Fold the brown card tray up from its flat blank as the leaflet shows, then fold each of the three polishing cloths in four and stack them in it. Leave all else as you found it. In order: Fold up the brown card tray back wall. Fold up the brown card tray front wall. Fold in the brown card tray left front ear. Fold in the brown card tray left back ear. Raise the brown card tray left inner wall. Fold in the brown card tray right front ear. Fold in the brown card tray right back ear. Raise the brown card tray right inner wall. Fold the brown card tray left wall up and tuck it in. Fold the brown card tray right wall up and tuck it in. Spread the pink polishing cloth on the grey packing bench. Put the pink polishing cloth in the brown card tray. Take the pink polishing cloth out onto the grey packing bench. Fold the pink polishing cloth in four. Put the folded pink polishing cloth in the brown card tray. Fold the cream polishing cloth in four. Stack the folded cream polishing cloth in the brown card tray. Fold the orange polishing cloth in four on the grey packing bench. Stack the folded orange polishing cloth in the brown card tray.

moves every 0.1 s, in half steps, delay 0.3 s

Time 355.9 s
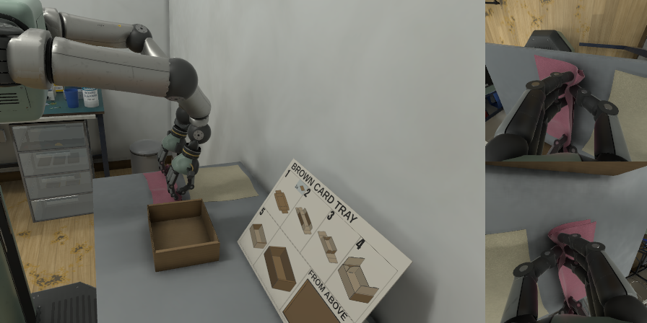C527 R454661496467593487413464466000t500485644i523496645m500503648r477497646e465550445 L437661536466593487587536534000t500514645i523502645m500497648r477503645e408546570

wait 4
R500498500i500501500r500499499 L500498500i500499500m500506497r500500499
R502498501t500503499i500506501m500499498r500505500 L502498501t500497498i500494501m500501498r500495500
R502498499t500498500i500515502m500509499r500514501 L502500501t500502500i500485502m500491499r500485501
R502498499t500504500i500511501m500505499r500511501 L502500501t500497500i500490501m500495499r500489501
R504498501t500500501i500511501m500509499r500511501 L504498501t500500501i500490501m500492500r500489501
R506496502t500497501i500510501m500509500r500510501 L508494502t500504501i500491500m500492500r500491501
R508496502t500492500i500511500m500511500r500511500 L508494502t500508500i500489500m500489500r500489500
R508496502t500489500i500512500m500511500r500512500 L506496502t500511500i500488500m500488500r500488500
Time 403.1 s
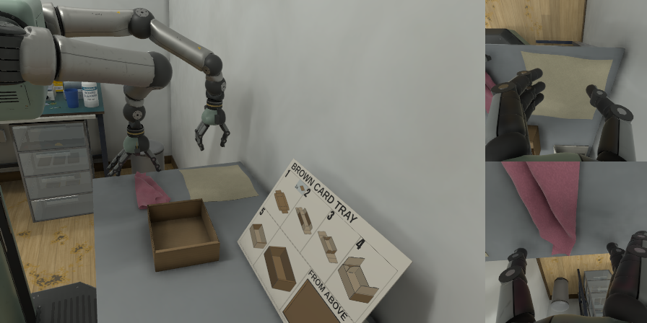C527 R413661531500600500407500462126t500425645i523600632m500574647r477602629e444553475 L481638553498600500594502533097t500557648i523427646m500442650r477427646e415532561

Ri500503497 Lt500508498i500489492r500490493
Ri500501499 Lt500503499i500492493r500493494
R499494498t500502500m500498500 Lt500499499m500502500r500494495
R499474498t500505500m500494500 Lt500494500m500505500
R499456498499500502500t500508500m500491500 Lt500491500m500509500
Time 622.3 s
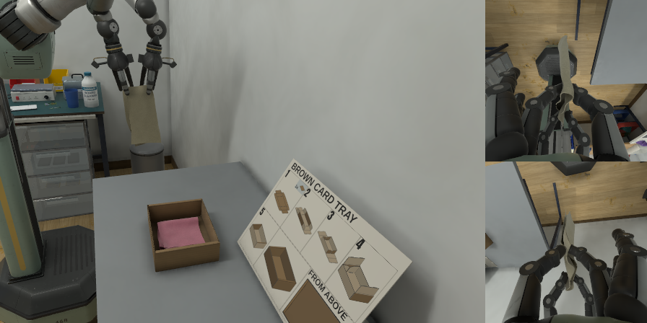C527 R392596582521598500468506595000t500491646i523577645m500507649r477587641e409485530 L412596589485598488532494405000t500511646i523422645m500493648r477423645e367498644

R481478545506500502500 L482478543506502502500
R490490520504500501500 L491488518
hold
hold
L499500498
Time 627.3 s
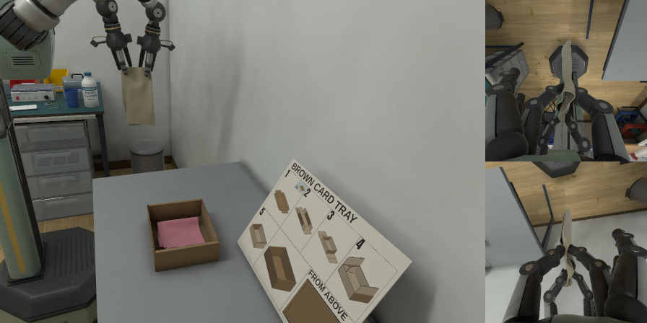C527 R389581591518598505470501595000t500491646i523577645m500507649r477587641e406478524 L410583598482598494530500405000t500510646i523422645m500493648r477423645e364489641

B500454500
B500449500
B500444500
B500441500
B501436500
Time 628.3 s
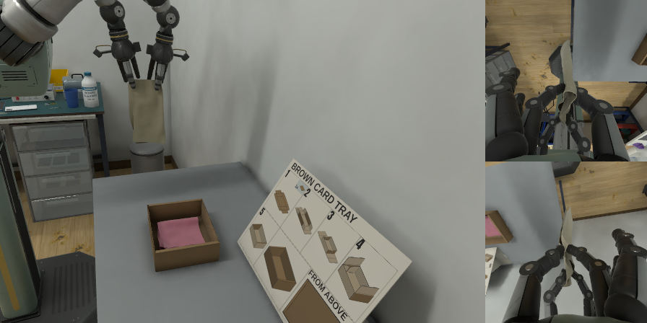C527 R414581536518598505470500595000t500491646i523577645m500507649r477587641e430478472 L434583543481598495530500405000t500510646i523422645m500493648r477423645e387489588

B500427500
B501427500
B500428499
B500430499
B500432500
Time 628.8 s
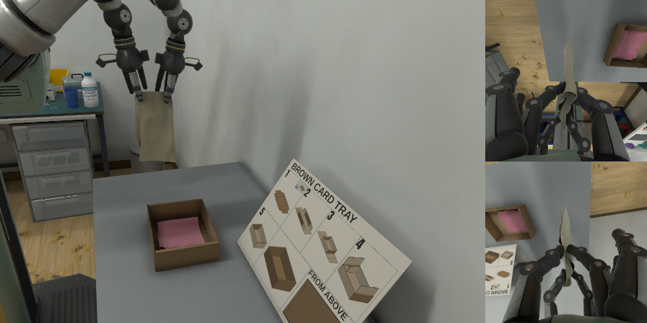C527 R430581500518598506470500595000t500491646i523577645m500507649r477587641e446478436 L450583507481598495530500405000t500510646i523422645m500493648r477423645e403489552

B500434500
B500438500
B500441500
B500445500
B500448500
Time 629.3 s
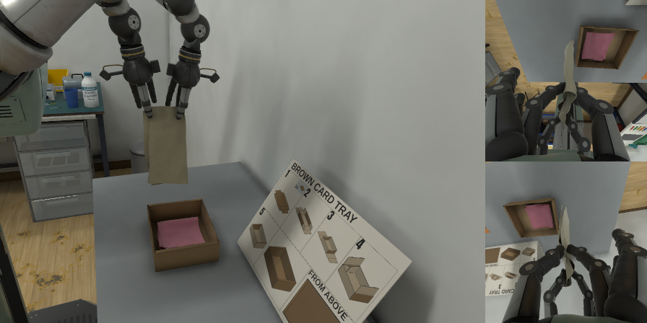C527 R443581470518598506470500595000t500491646i523577645m500507649r477587641e461478402 L464583476481598495530501405000t500510646i523422645m500493648r477423645e418489519

B501454500
B501458500
B500465500
B500470500
L495498503 B500476500
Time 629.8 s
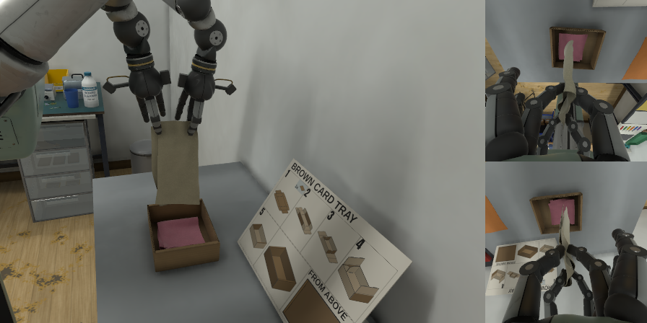C527 R456581442518598506470500595000t500491646i523577645m500507649r477587641e472478378 L477583449481598495530501405000t500510646i523422645m500493648r477423645e429489494

B500481500
B500488500
B500495500
hold
hold
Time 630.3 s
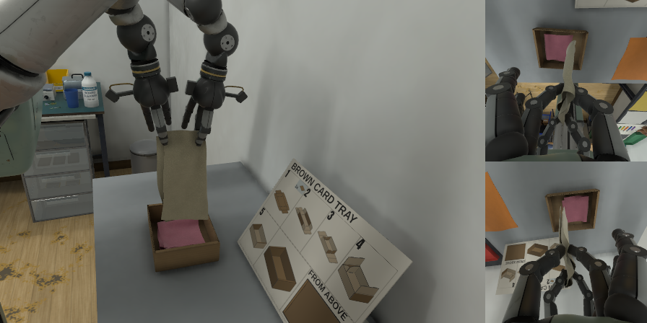C527 R460581431518598506470500595000t500491646i523577645m500507649r477587641e477478367 L481583438481598495530501405000t500510646i523422645m500493648r477423645e434489483

hold
hold
hold
hold
hold
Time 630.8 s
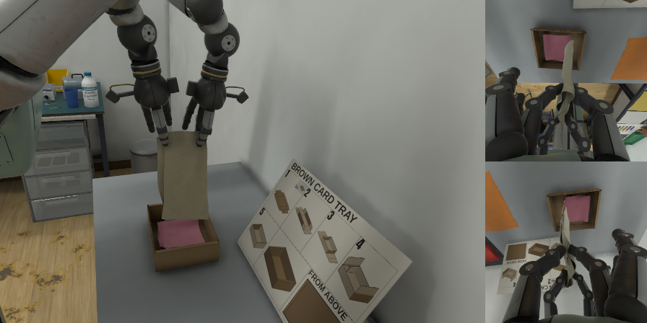C527 R460581432518598505470500595000t500491646i523577645m500507649r477587641e477478367 L481583438481598495530500405000t500510646i523422645m500493648r477423645e434489483

hold
hold
hold
hold
hold
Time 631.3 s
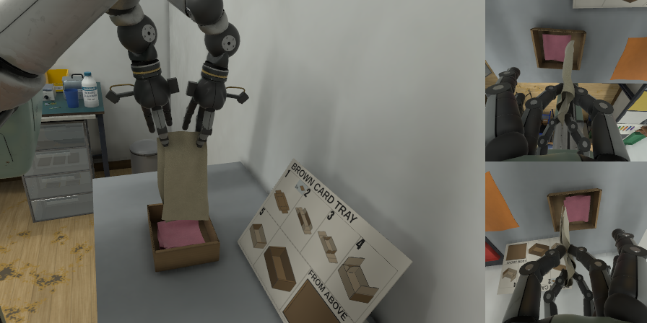C527 R461581431518598505470500595000t500491646i523577645m500507649r477587641e477478367 L481583438481598495530500405000t500510646i523422645m500493648r477423645e434489483

hold
hold
hold
hold
hold
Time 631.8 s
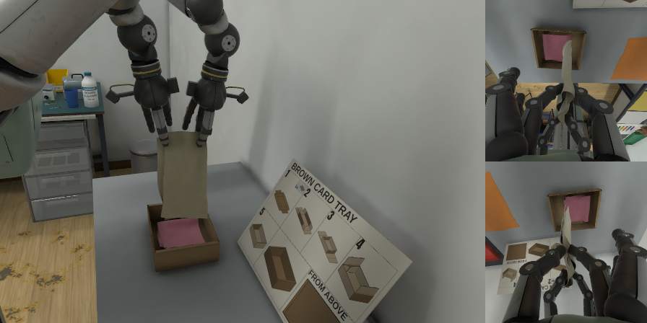C527 R461581431518598505470500595000t500491646i523577645m500507649r477587641e477478367 L481583438481598495530500405000t500510646i523422645m500493648r477423645e434489483

hold
hold
hold
hold
hold
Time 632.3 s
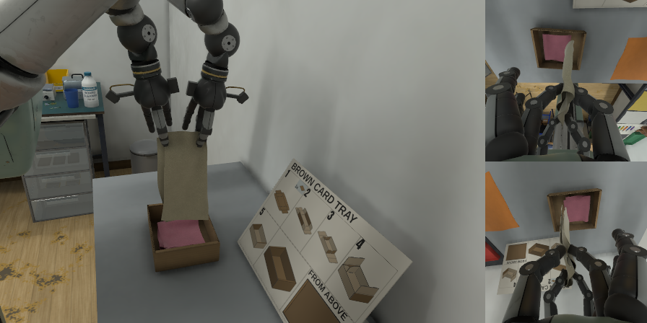C527 R461581431518598505470500595000t500491646i523577645m500507649r477587641e477478367 L481583438481598495530500405000t500510646i523422645m500493648r477423645e434489483

hold
hold
hold
hold
hold
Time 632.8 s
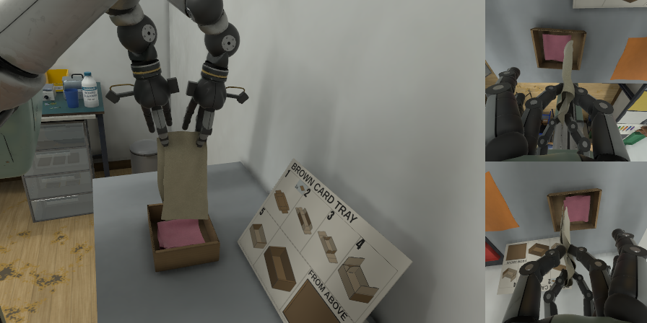C527 R461581431518598505470500595000t500491646i523577645m500507649r477587641e477478367 L481583438481598495530500405000t500510646i523422645m500493648r477423645e434489483

hold
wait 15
R498504499 L498502499
R499526496 L499526498
R498550493 L500552494
R500562494 L500564494
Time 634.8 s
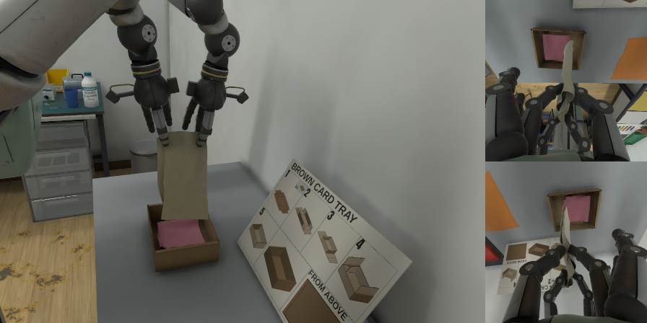C527 R461581431518598505470500595000t500491646i523577645m500507649r477587641e477479367 L481583438481598495530500405000t500510646i523422645m500493648r477423645e434489483

R500562494 L500562494
R499548496502500501500 L497548495
R497534497e509518513 L497532497
R494526498 L496526499
R496526501 L496526501
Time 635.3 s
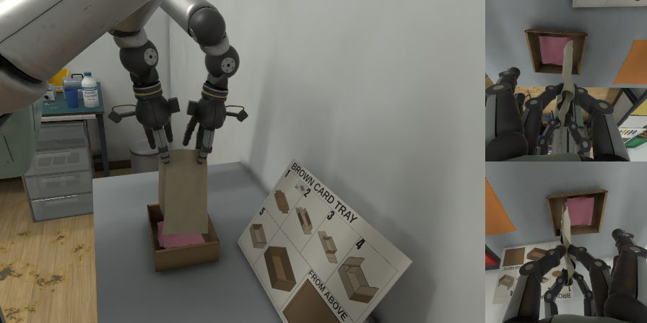C527 R461595430518598505470501595000t500491646i523577645m500507649r477587641e482487373 L482597437481598495530501405000t500510646i523422645m500493648r477423645e439497483

R496528507 L494528507
R495526511 L497526512
R494522515 L494522515
R491520516 L491520516
R491520516 L491518516
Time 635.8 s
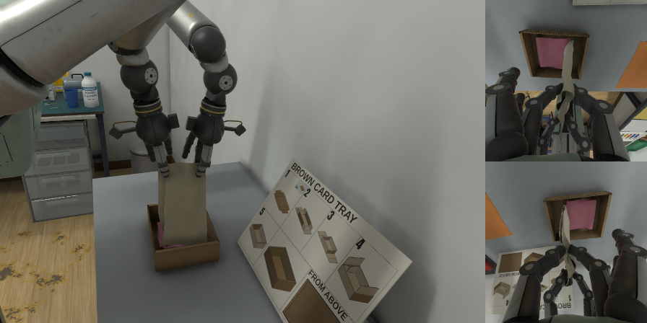C527 R460603431518598506470500595000t500491646i523577645m500507649r477587641e483491378 L481605437481598495530501405000t500510646i523422645m500493648r477423645e441502485

R491518516 L491518516
R491522518 L490520520
R492522523 L492524523
R491524525 L491524525
R489524524 L489524524
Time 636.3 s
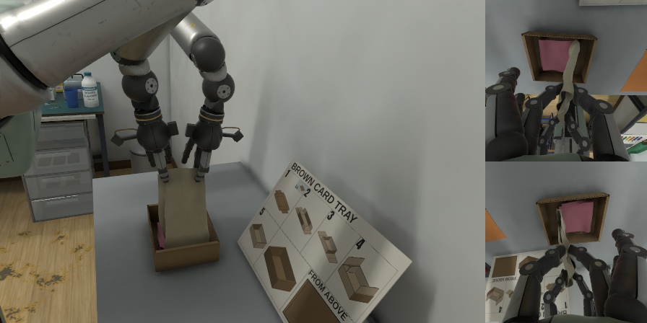C527 R459609435518598506470500595000t500491646i523577645m500507649r477587641e482496384 L480611442481598495530501405000t500510646i523422645m500493648r477423645e441505489

R489524524e490516528 L489522524
R489524524 L489524524
R490524522 L489524524
R490524522 L490524522
R492524523 L492524523
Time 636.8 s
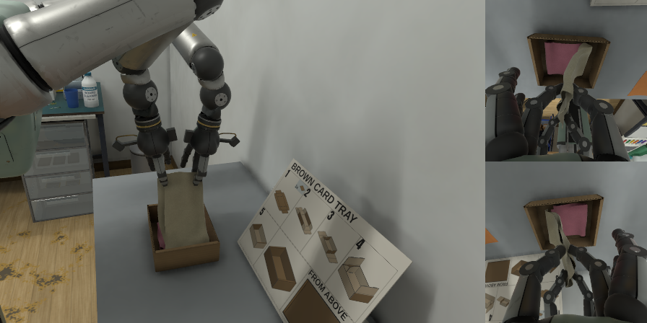C527 R457616442518598506470500595000t500491646i523577645m500507649r477587641e480501393 L478618449481598495530501405000t500510646i523422645m500493648r477423645e440508493

R492524523 L492524523
R490524522 L492524523
R489524524 L490524522
R489524524 L489524524
R489526524 L489524524
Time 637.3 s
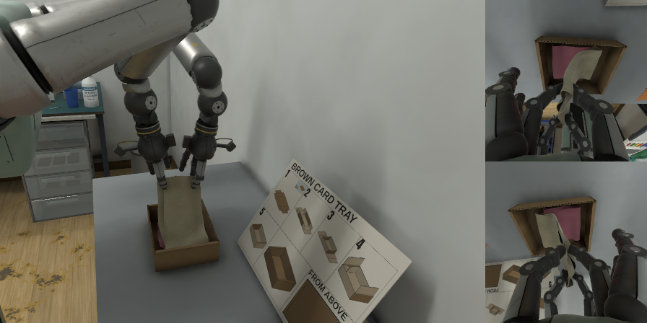C527 R454624450518598506470500595000t500491646i523577645m500507649r477587641e477507400 L475626456481598495530501405000t500510646i523422645m500493648r477423645e439512498

R491526525e495534519 L492526523498500499500
R492526523e502546515 L492526523e491532525
R493524519e507552510 L492524521e492534523
R494522515e506550508 L493522517
R494512507e505534504 L496512507
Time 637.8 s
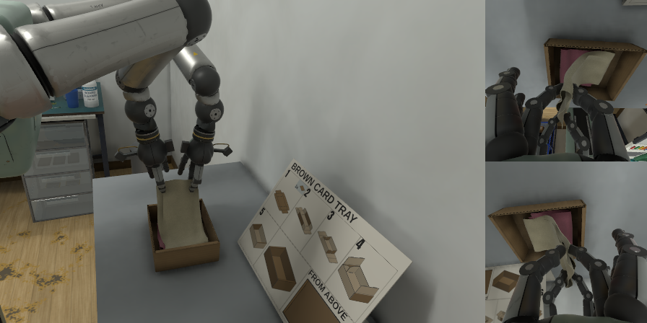C527 R452630456518598506470500595000t500491646i523577645m500507649r477587641e475516406 L473632463481598494530500405000t500510646i523422645m500493648r477423645e437517503

Re502512501
R499498498
hold
hold
hold
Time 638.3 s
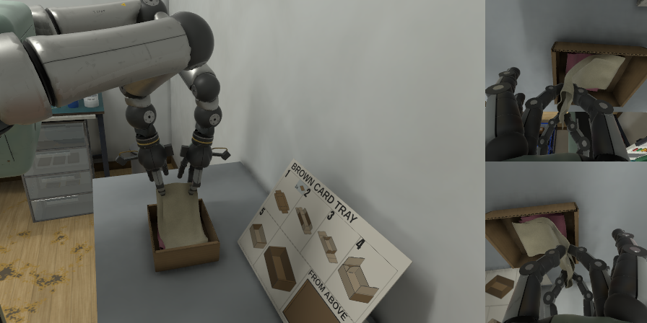C527 R451634459518598506470500595000t500491646i523577645m500507649r477587641e476523407 L472636466481598494530500405000t500510646i523422645m500493648r477423645e436520505

hold
hold
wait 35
R498480501 L497482503
R496462505 L496464507
R496454507500498500500 L496454507501498498500
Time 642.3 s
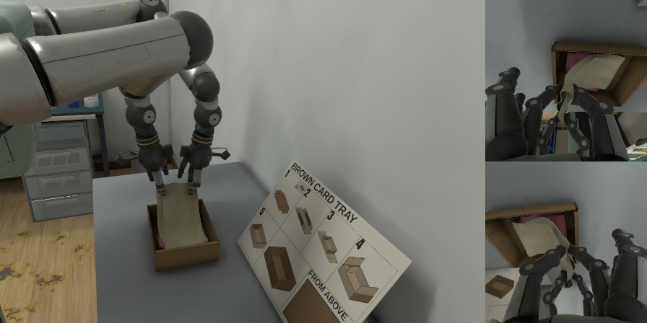C527 R451634459518598506470500595000t500491646i523577645m500507649r477587641e476523407 L472636466482598494530500405000t500510646i523422645m500493648r477423645e436520505

R494458507 L495456505
R497462503 L497462503
R501468498 L500468500
R501472498 L499472496
R501474498 L499472496
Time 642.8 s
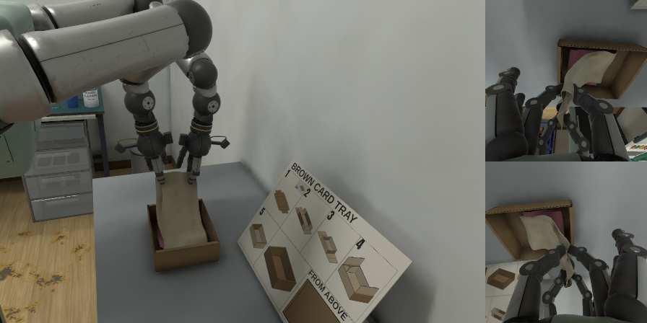C527 R451623461518598506469500595000t500491646i523577645m500507649r477587641e475517406 L472625468483598494531500405000t500510646i523422645m500493648r477423645e432514507

R498472499 L499472498
R498470499 L499472498
R499474498 L499474496
R497480495 L500478494
R500482494 L500482494
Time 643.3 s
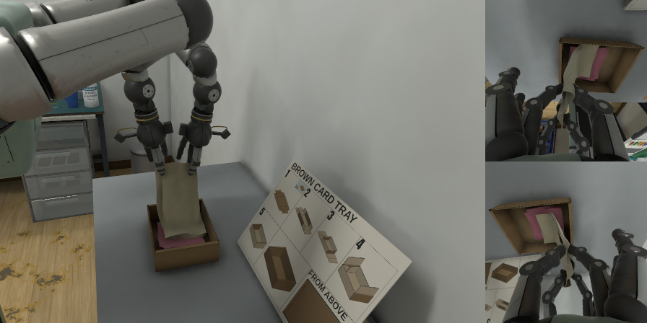C527 R451616462518598506469500595000t500491646i523577645m500507649r477587641e475513404 L472618468482598494531500405000t500510646i523422645m500493648r477423645e430509508

R501484496 L499484496
R501490496 L499488496
R499496498e496492501
Re495494503 L499498498
hold
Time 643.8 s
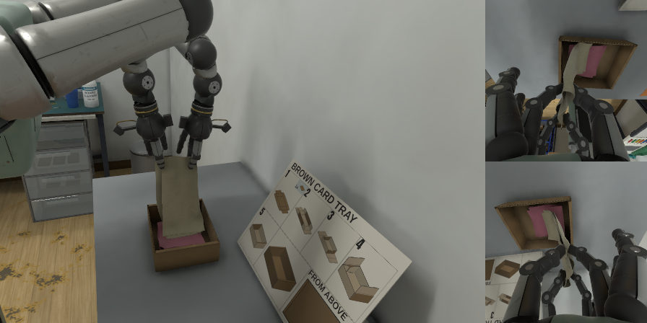C527 R451613461518598506469500595000t500491646i523577645m500507649r477587641e476510403 L472614467482598494531500405000t500510646i523422645m500493648r477423645e429507507

hold
L499500498502500501500
hold
hold
hold
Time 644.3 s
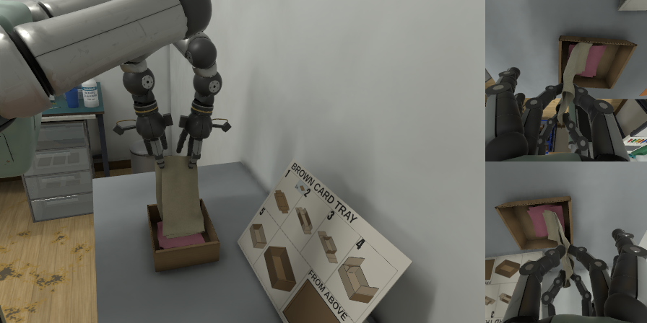C527 R451613461518598506469500595000t500491646i523577645m500507649r477587641e475509403 L472615467482598494531500405000t500510646i523422645m500493648r477423645e430507507

hold
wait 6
R502478484 L502478486
R506458471e505462474 L503458474500502500500
R508450465501502498500e498444468 L505450466
R506452464e501452467 L505452466
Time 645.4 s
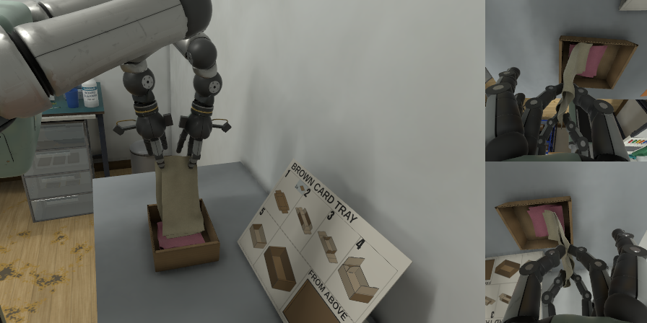C527 R451611460518598506469500595000t500491646i523577645m500507649r477587641e476508402 L472613467482598494531500405000t500510646i523422645m500493648r477423645e430506506

R506460462 L506460464
R509468459 L509468461498500499500
R512472458e509468461 L512474458
R510474455e501456459 L510474455
R509484453e505468460 L509482453
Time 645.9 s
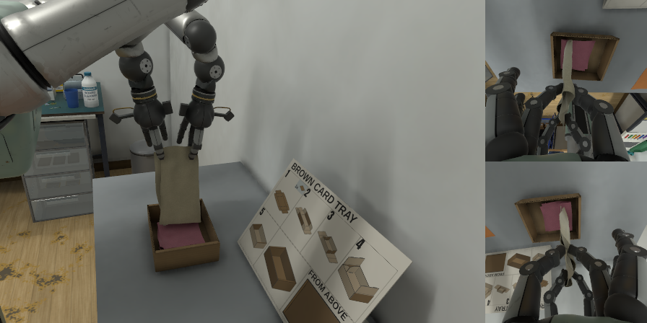C527 R454599450519598506470500595000t500491646i523577645m500507649r477587641e478497392 L474601457482598494530499405000t500510646i523422645m500493648r477423645e431500501

R510492451 L510492451
R512498449 L510498449
R512498449 L512498449
R512498449 L512500449
R511498451 L510498451
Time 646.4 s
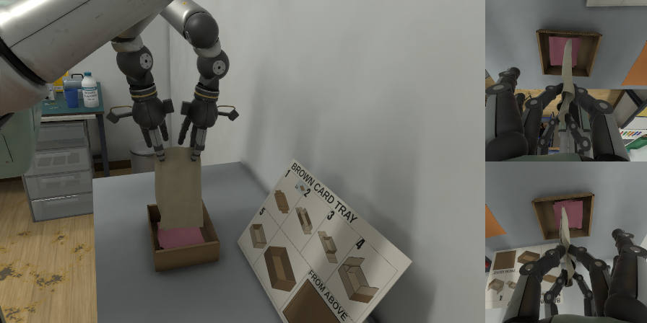C527 R457597437519598506470500595000t500491646i523577645m500507649r477587641e480490381 L478598444482598494530500405000t500510646i523422645m500493648r477423645e435499493

R506500462 L506500462500500500500
R504504476498500499500 L504502476
R502504484 L502504484
R502504486 L502506486
R501506490 L501506490
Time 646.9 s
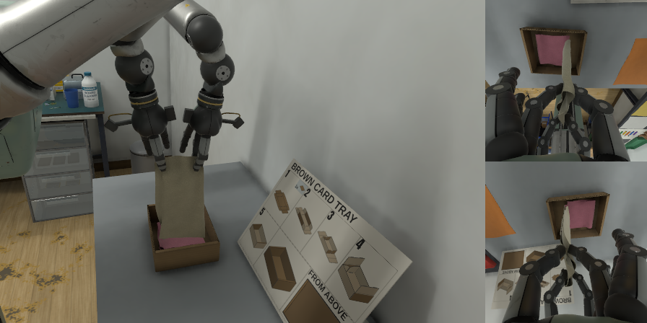C527 R459597428519598506470500595000t500491646i523577645m500507649r477587641e484490373 L480599434482598494530500405000t500510646i523422645m500493648r477423645e440500485

R500506494 L499504496
R499506498e500500500 L498504499
R498506501 L498506501
R496508505 L497508503
R493510509 L496510507
